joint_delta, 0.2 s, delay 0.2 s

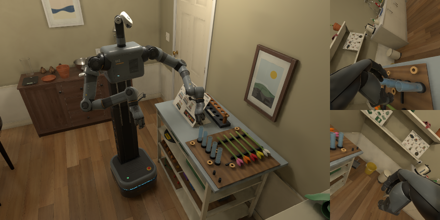R joints 16 27 -44 124 0 -95 59, 489 -87 293, -2 0 -100, 99 -11 -1, 25, tips 17 26 123, 25 67 125, 6 68 125, -13 40 67. L joints 6 62 -24 102 59 -37 -38, 578 369 208, 34 25 -91, -60 80 0, 42, tips 17 -17 124, 26 -76 125, 6 -76 125, -13 -40 66. Torso joints 911. Base. Camera 1551 -531 1186, -71 42 -56, 51 86 0

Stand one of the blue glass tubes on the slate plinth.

R499501501501500501500500t500500500i500500500m500501500r500500499 L505475480472482518490501t500501500i500500500m500499500r500500500 B500500500
